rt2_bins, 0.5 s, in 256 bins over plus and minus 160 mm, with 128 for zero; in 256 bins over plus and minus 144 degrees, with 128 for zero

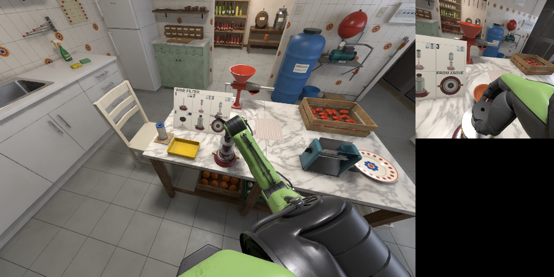R 545 -372 1024, 33 13 -94, 36 -93 0, 37, tips 15 21 125, 24 73 126, 6 73 126, -10 40 66. Base. Camera 120 -36 1566, 61 -30 -73, -44 -90 0

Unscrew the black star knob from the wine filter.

0 130 129 128 117 153 160 202 129 140 124 127 123 126 128 122 126 128 128 124 128 128 128
